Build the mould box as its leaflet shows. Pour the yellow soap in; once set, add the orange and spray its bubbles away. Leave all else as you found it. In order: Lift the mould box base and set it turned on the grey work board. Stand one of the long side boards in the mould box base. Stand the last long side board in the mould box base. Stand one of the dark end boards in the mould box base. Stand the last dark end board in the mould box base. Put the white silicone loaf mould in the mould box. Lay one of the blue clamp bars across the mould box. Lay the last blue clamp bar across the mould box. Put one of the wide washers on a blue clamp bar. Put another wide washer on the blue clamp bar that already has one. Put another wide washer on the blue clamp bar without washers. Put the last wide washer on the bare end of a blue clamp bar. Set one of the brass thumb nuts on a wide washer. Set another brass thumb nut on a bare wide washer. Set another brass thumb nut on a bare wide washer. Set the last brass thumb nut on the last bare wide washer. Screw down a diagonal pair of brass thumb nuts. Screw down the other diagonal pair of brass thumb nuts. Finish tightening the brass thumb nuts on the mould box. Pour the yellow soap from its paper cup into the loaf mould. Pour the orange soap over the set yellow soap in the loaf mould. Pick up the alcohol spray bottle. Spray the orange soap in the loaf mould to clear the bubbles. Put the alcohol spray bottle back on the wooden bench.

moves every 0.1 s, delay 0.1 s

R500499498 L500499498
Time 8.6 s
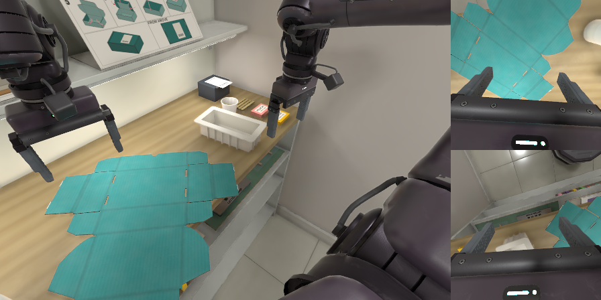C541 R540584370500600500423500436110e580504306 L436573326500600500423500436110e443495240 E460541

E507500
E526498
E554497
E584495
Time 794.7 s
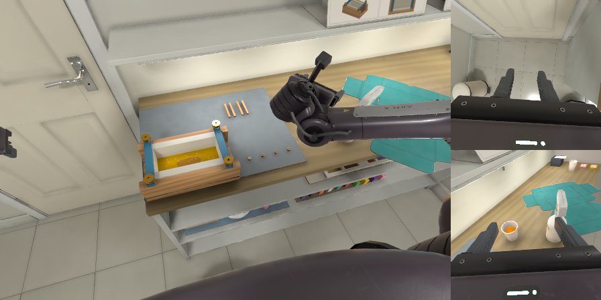C554 R569599379563534570575500433096e607555304 L374603322465587534592526528039e372535230 E484554

hold
hold
hold
hold
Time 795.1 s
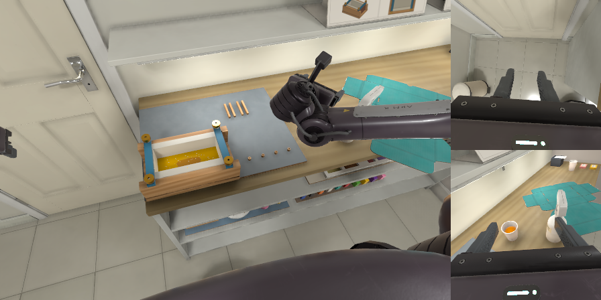C554 R569599379563534570575500433096e607555304 L374603322465587534592526528039e372535230 E484554

hold
hold
hold
hold
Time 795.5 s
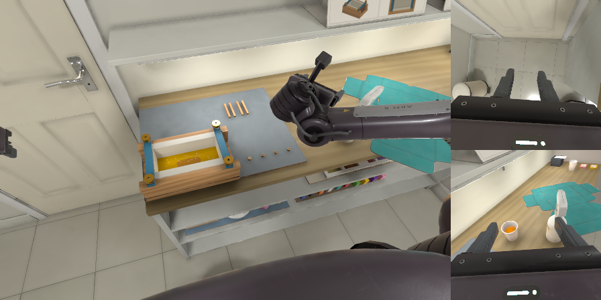C554 R569599379563534570575500433096e607555304 L374603322465587534592526528039e372535230 E484554

hold
hold
hold
hold
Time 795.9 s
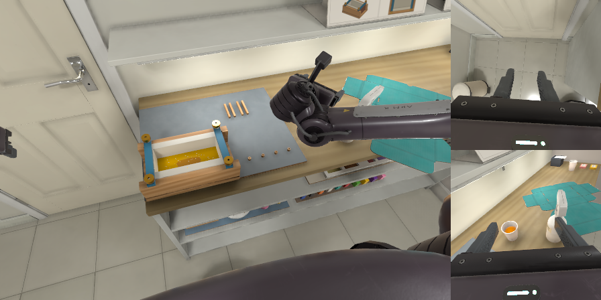C554 R569599379563534570575500433096e607555304 L374603322465587534592526528039e372535230 E484554

hold
hold
hold
hold
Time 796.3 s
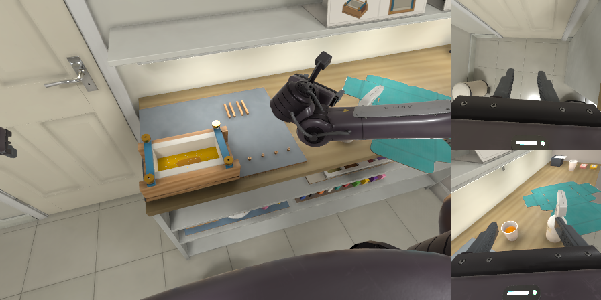C554 R569599379563534570575500433096e607555304 L374603322465587534592526528039e372535230 E484554

hold
hold
hold
hold
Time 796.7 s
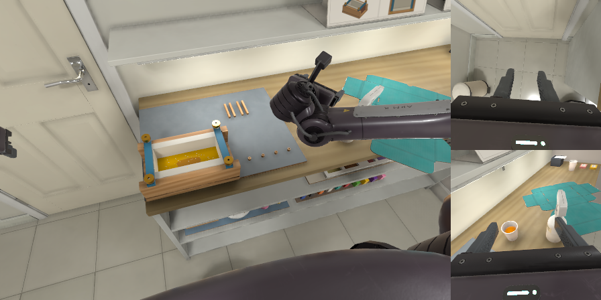C554 R569599379563534570575500433096e607555304 L374603322465587534592526528039e372535230 E484554

hold
hold
hold
hold
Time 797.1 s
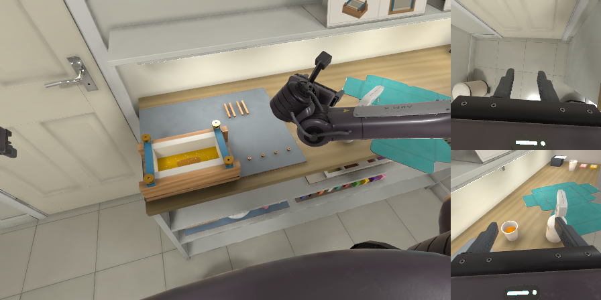C554 R569599379563534570575500433096e607555304 L374603322465587534592526528039e372535230 E484554

hold
hold
hold
hold
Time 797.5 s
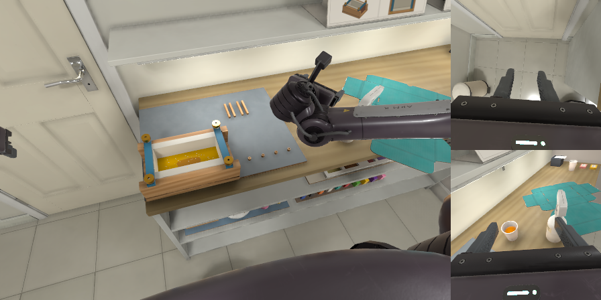C554 R569599379563534570575500433096e607555304 L374603322465587534592526528039e372535230 E484554

hold
hold
hold
hold
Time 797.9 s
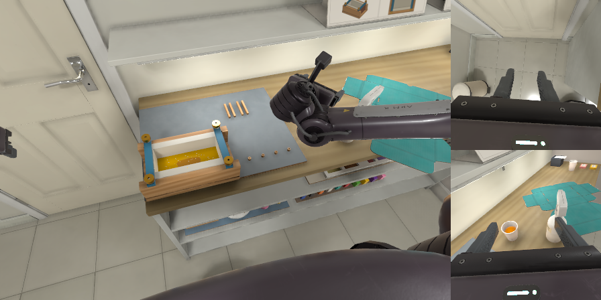C554 R569599379563534570575500433096e607555304 L374603322465587534592526528039e372535230 E484554

hold
hold
hold
hold
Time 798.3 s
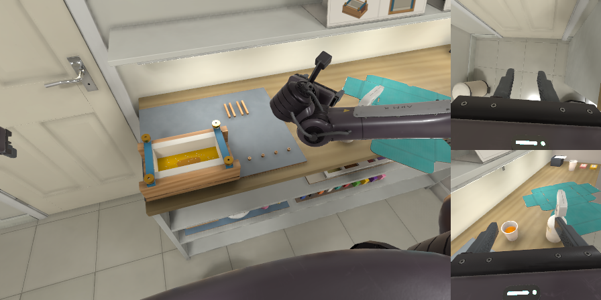C554 R569599379563534570575500433096e607555304 L374603322465587534592526528039e372535230 E484554

hold
hold
hold
hold
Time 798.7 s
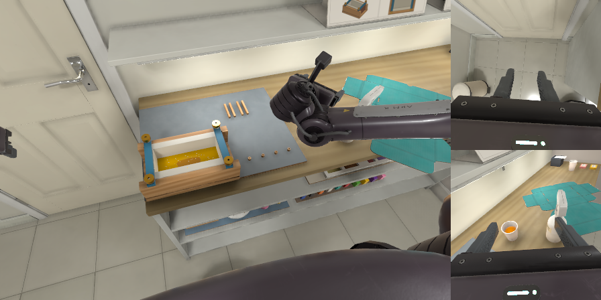C554 R569599379563534570575500433096e607555304 L374603322465587534592526528039e372535230 E484554

hold
hold
hold
hold
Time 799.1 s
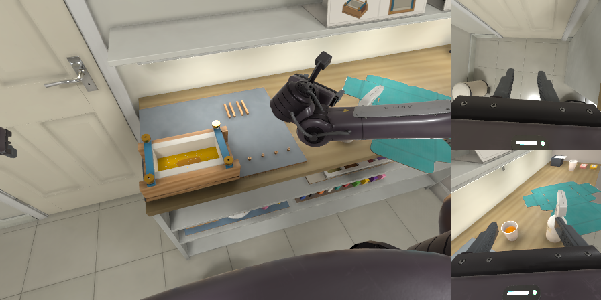C554 R569599379563534570575500433096e607555304 L374603322465587534592526528039e372535230 E484554

hold
hold
hold
hold
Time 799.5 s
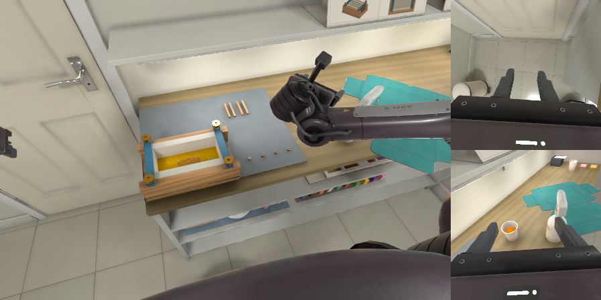C554 R569599379563534570575500433096e607555304 L374603322465587534592526528039e372535230 E484554

hold
hold
hold
hold
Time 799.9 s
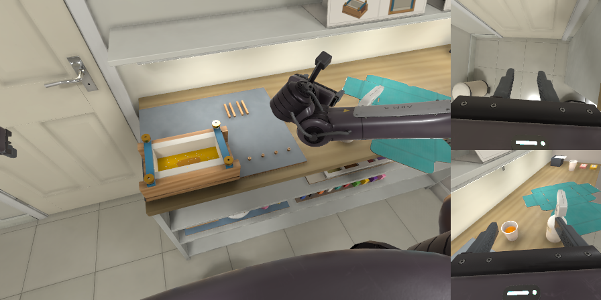C554 R569599379563534570575500433096e607555304 L374603322465587534592526528039e372535230 E484554

hold
hold
hold
hold
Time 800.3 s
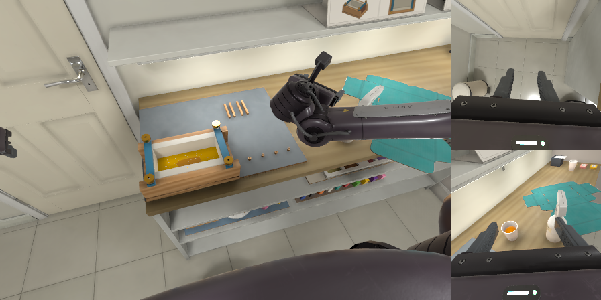C554 R569599379563534570575500433096e607555304 L374603322465587534592526528039e372535230 E484554

hold
hold
hold
hold
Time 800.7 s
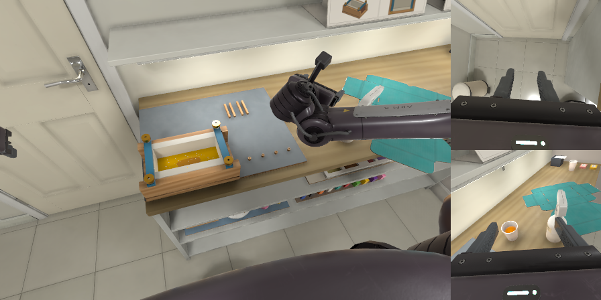C554 R569599379563534570575500433096e607555304 L374603322465587534592526528039e372535230 E484554

hold
hold
hold
hold
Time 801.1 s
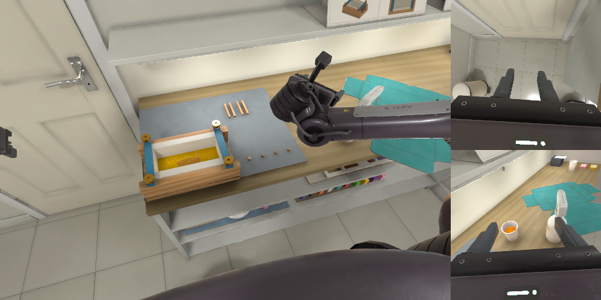C554 R569599379563534570575500433096e607555304 L374603322465587534592526528039e372535230 E484554

hold
hold
hold
hold
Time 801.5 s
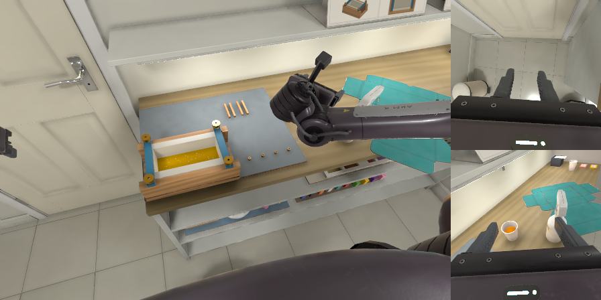C554 R569599379563534570575500433096e607555304 L374603322465587534592526528039e372535230 E484554

hold
hold
hold
hold
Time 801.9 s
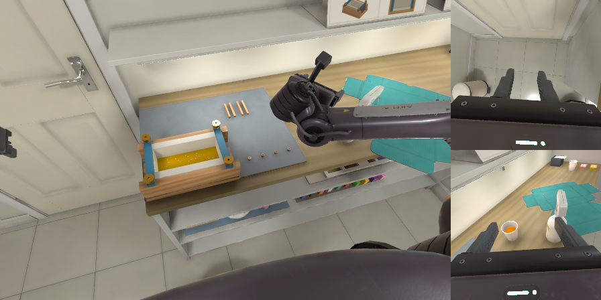C554 R569599379563534570575500433096e607555304 L374603322465587534592526528039e372535230 E484554

hold
hold
hold
hold
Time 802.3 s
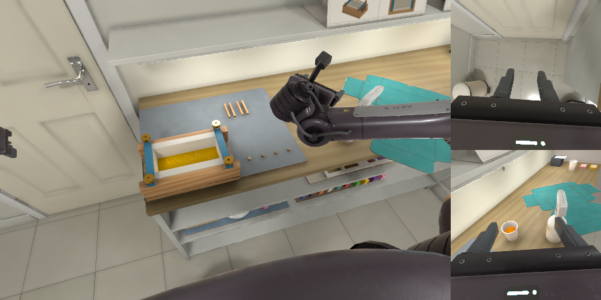C554 R569599379563534570575500433096e607555304 L374603322465587534592526528039e372535230 E484554

hold
hold
hold
hold
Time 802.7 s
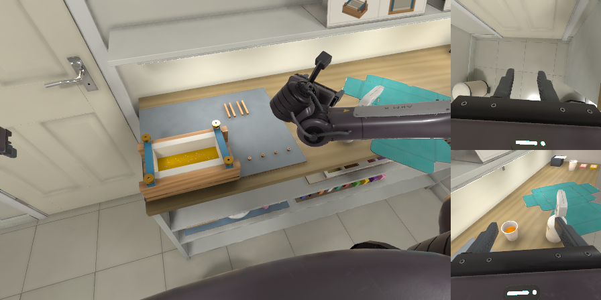C554 R569599379563534570575500433096e607555304 L374603322465587534592526528039e372535230 E484554

hold
hold
hold
hold
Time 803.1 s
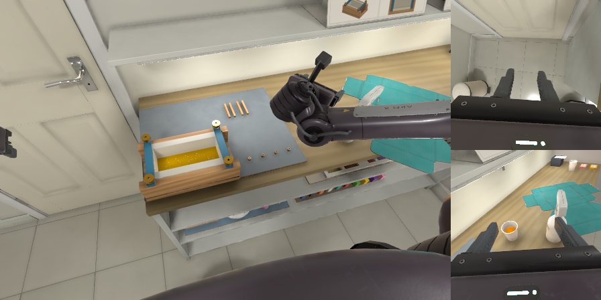C554 R569599379563534570575500433096e607555304 L374603322465587534592526528039e372535230 E484554

hold
hold
hold
hold
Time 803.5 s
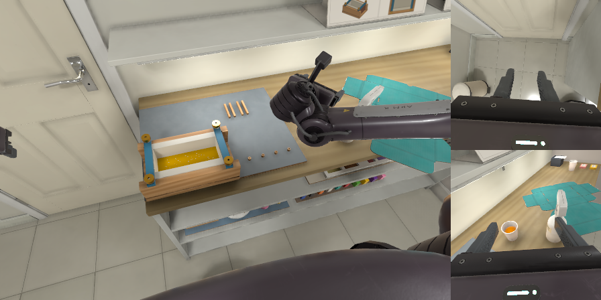C554 R569599379563534570575500433096e607555304 L374603322465587534592526528039e372535230 E484554

hold
hold
hold
hold
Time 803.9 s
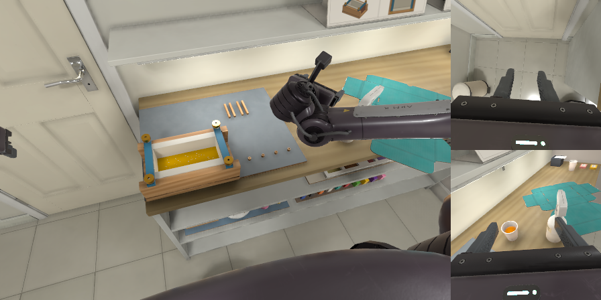C554 R569599379563534570575500433096e607555304 L374603322465587534592526528039e372535230 E484554

hold
hold
hold
hold
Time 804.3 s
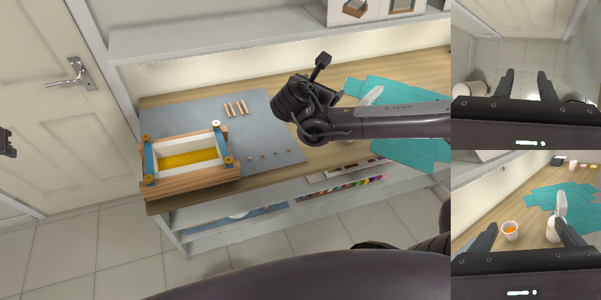C554 R569599379563534570575500433096e607555304 L374603322465587534592526528039e372535230 E484554

hold
hold
hold
hold
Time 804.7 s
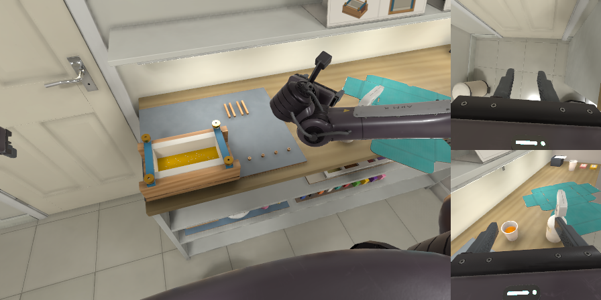C554 R569599379563534570575500433096e607555304 L374603322465587534592526528039e372535230 E484554

hold
hold
hold
hold
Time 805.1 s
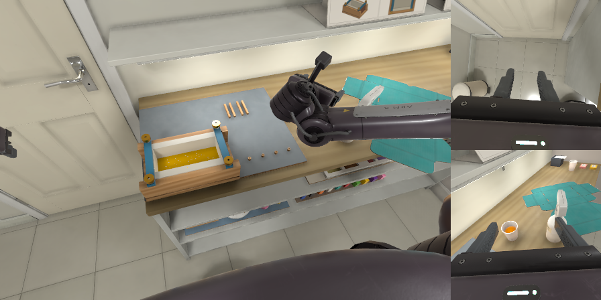C554 R569599379563534570575500433096e607555304 L374603322465587534592526528039e372535230 E484554

hold
hold
hold
hold
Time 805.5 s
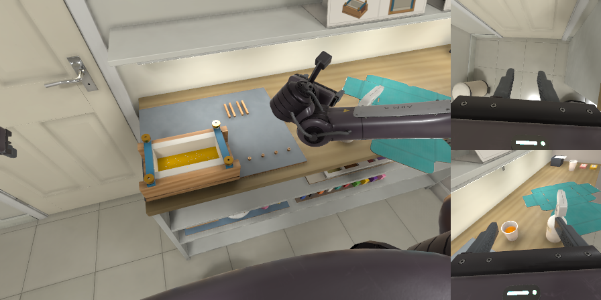C554 R569599379563534570575500433096e607555304 L374603322465587534592526528039e372535230 E484554

hold
hold
hold
hold
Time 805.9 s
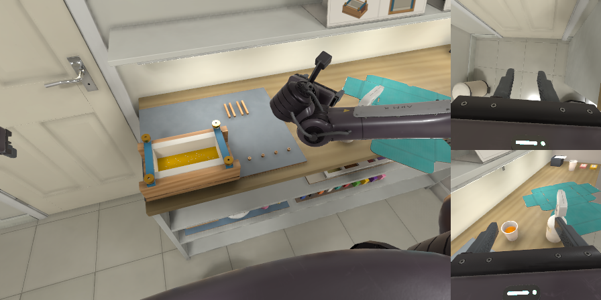C554 R569599379563534570575500433096e607555304 L374603322465587534592526528039e372535230 E484554

hold
hold
hold
hold
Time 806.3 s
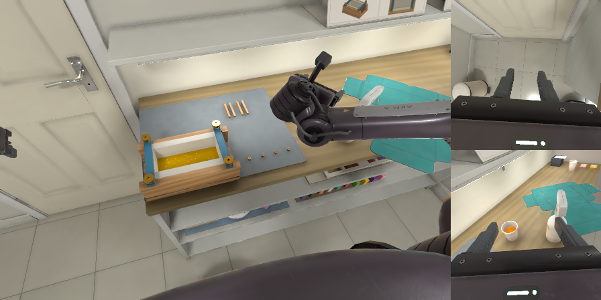C554 R569599379563534570575500433096e607555304 L374603322465587534592526528039e372535230 E484554

hold
hold
hold
hold
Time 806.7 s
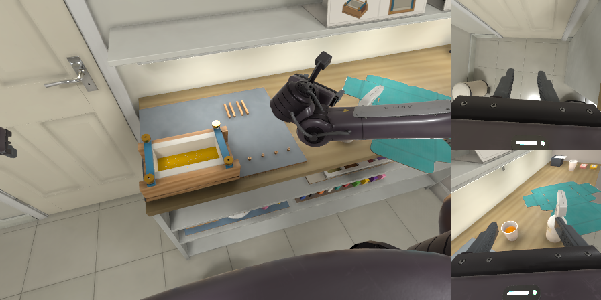C554 R569599379563534570575500433096e607555304 L374603322465587534592526528039e372535230 E484554

hold
hold
hold
hold
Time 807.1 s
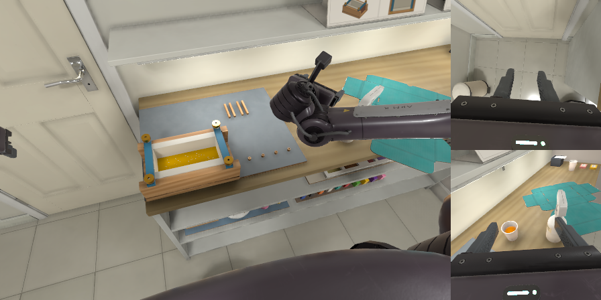C554 R569599379563534570575500433096e607555304 L374603322465587534592526528039e372535230 E484554

hold
hold
hold
hold
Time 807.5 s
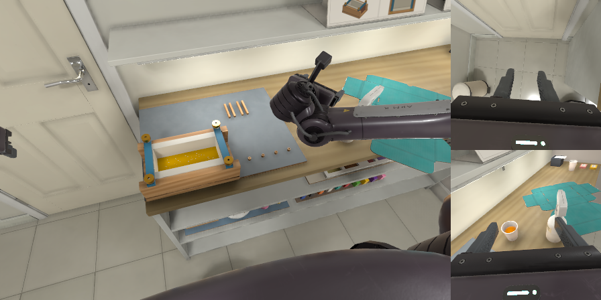C554 R569599379563534570575500433096e607555304 L374603322465587534592526528039e372535230 E484554

hold
hold
hold
hold
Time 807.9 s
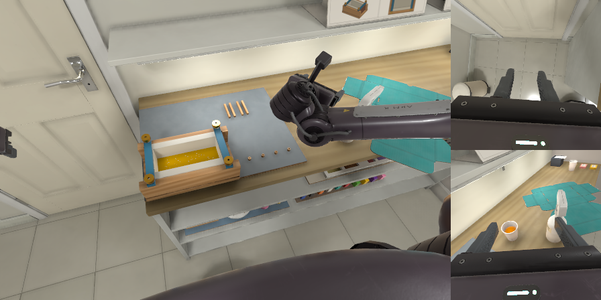C554 R569599379563534570575500433096e607555304 L374603322465587534592526528039e372535230 E484554

hold
hold
hold
hold
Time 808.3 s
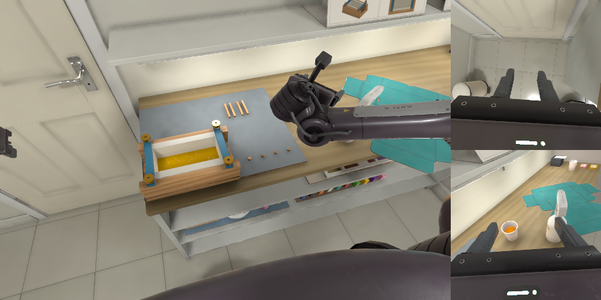C554 R569599379563534570575500433096e607555304 L374603322465587534592526528039e372535230 E484554

hold
hold
hold
hold
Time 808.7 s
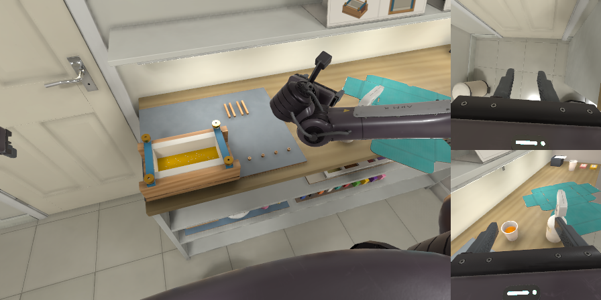C554 R569599379563534570575500433096e607555304 L374603322465587534592526528039e372535230 E484554

R500507503503498498500
R500515510506496496500
R502523517508495496500
R505530522508494496500
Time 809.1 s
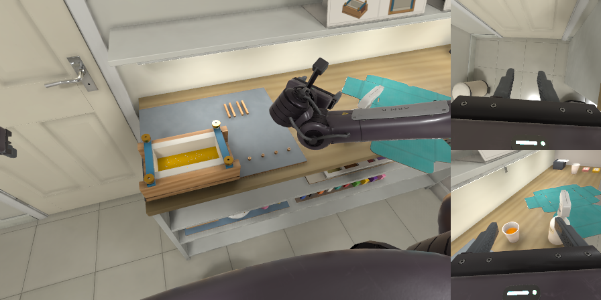C554 R569603381562529573576500436096e606555306 L374603323465587534592526528039e372535231 E484554

R507536524506493496500
R508538526503493497500
R508540526500493499500
R507541524498494501500
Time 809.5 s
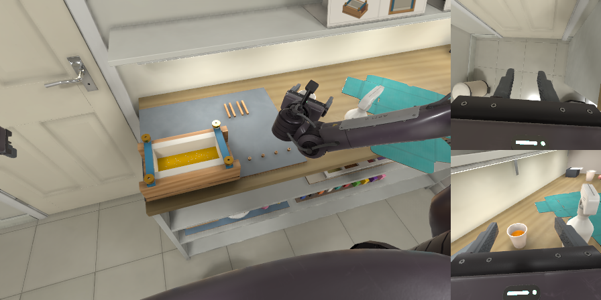C554 R572618392556519581582501443096e601560309 L374603322465587534592526528039e372535230 E484554

R507542523496494502500
R505542524494494503500
R504540522493495503500
R504535518493496504500
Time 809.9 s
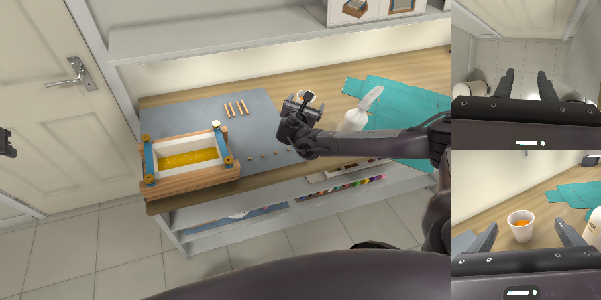C554 R574637404548524584587500451096e601575306 L374603322465587534592526528039e372535230 E484554

R503525513494497504500
R502515508495497503500
R502507503
hold
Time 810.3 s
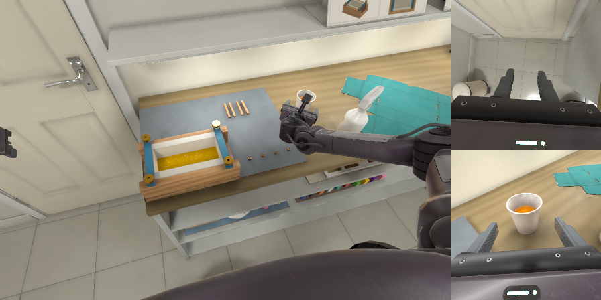C554 R575649411542534584589500455096e599581304 L374603322465587534592526528039e372535230 E484554

hold
hold
hold
hold
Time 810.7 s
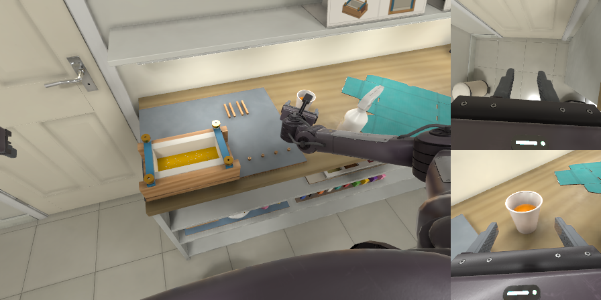C554 R576649411542534584590500456096e599581304 L374603322465587534592526528039e372535230 E484554

R499498499
hold
hold
hold
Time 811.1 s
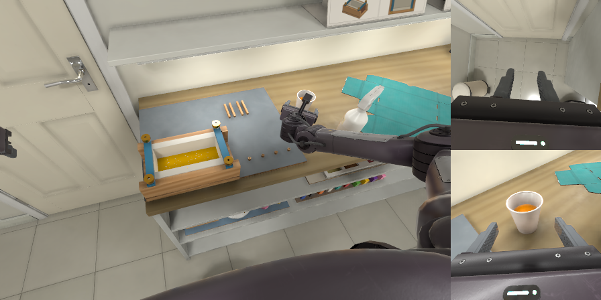C554 R575649411542534584590500456096e599581304 L374603322465587534592526528039e372535230 E484554

R503502506
R507505513
R509507516
R509507517
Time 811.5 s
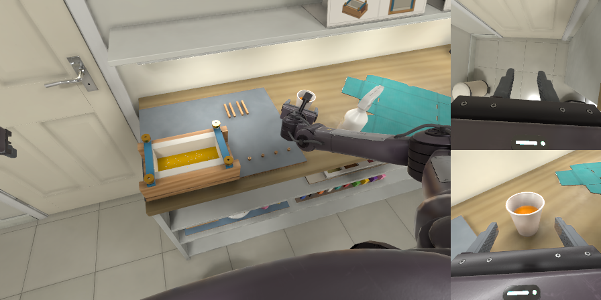C554 R577650414542534584590500455096e597582305 L374603322465587534592526528039e372535230 E484554

R509506517
R509506517
R508505514
R506503511
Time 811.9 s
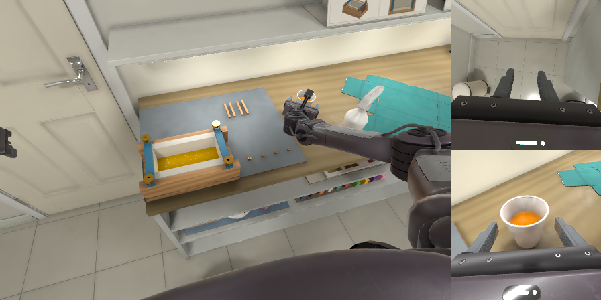C554 R581654422542534584590500455096e591585308 L374603322465587534592526528039e372535230 E484554

R503501505
hold
R500499499
R501499499500500500460
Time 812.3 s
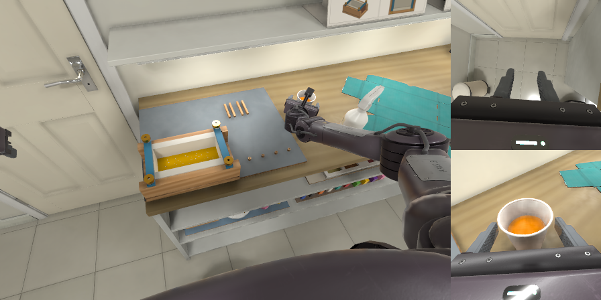C554 R582655426542534584590500456096e588586309 L374603322465587534592526528039e372535230 E484554

R500499499500500500460
R500499499500500500460
hold
hold
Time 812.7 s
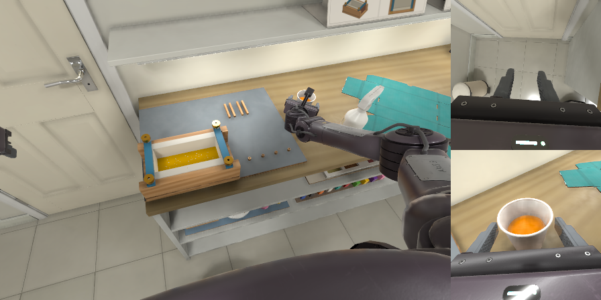C554 R582655426542535584590500456096e588586309 L374603322465587534592526528039e372535230 E484554

R501498498500500500469
hold
R500499499
hold
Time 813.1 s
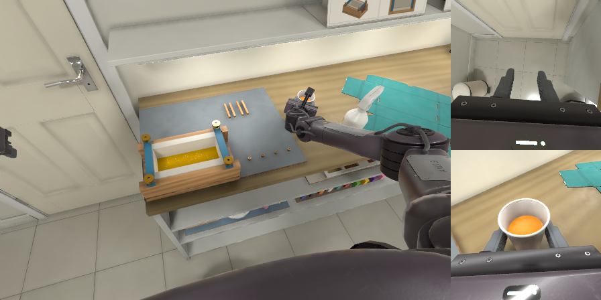C554 R582655426542535584590500456057e588586309 L374603322465587534592526528039e372535230 E484554

hold
hold
hold
R500493499
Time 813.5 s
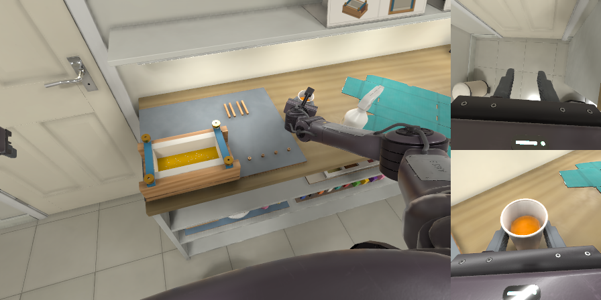C554 R582655426542535584590500455053e588586309 L374603322465587534592526528039e372535230 E484554

R500486499
R501481499
R502481498
R501482499501500500500
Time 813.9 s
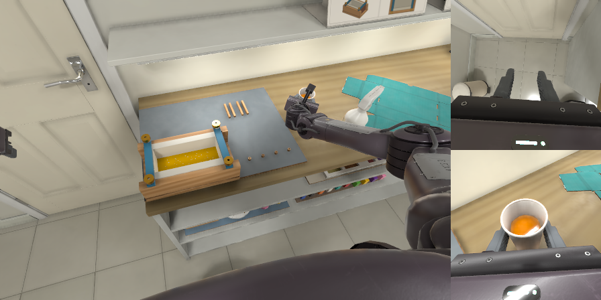C554 R582651425542535584590500456053e591584308 L374603322465587534592526528039e372535230 E484554

R501485499
R500492499
hold
hold
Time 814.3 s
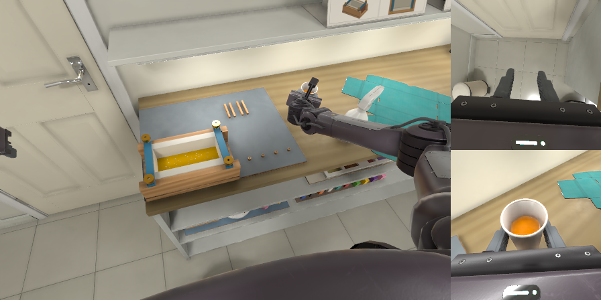C554 R583645426542534584590500455053e594582308 L374603322465587534592526528039e372535230 E484554

R492494494500499500500
R483488489500497500500
R474484484500496500500
R468482481500495500500
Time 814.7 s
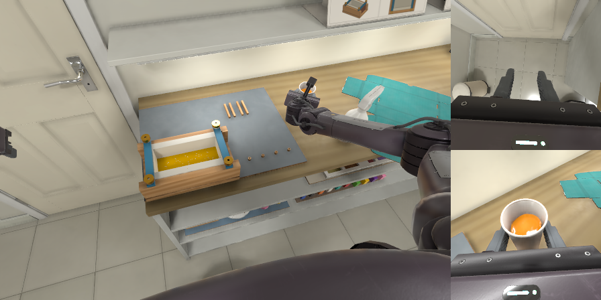C554 R579643423540534585591500457053e596580307 L374603322465587534592526528039e372535230 E484554

R465482480500495499500
R464484480500495499500
R463485480500495500500
R463485479500496501500
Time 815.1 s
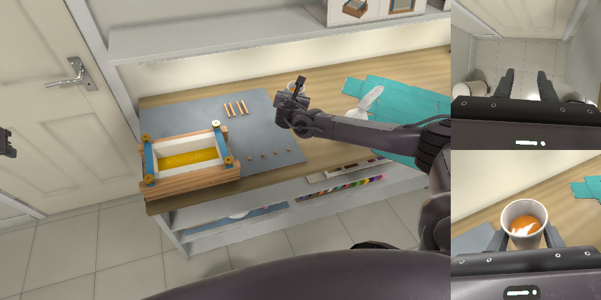C554 R564636415534535588593499464053e599577306 L374603322465587534592526528039e372535230 E484554

R463486479500496500500
R463487479500495500500
R463487479500495500500
R463488479500496500500
